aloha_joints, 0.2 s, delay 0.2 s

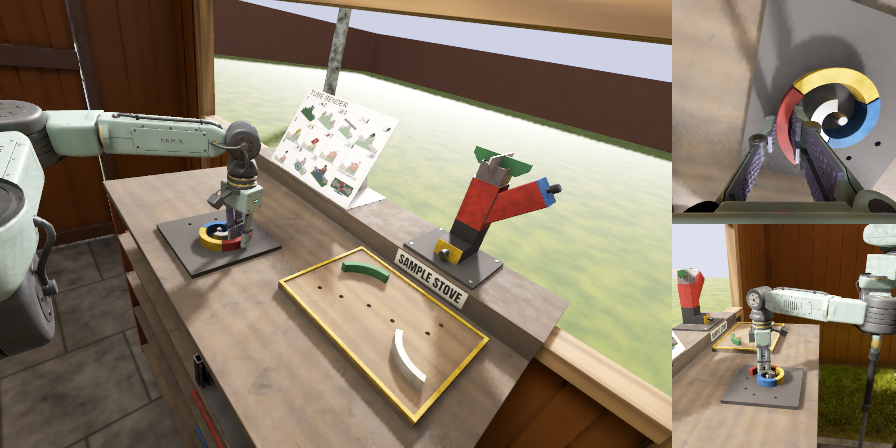R joints -67 97 87 110 -98 -91 -40, 680 94 34, -1 0 -100, 7 100 0, 18. Torso joints 607. Base. Camera 191 -364 494, 79 34 -50, 48 -86 17
[-1.173, 1.689, 1.511, 1.927, -1.706, -1.591, -0.691, 0.15, 0.607, 0.000, 0.000, 0.000]

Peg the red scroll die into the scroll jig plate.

[-1.173, 1.686, 1.514, 1.928, -1.702, -1.589, -0.691, 0.28, 0.607, 0.000, 0.000, 0.000]
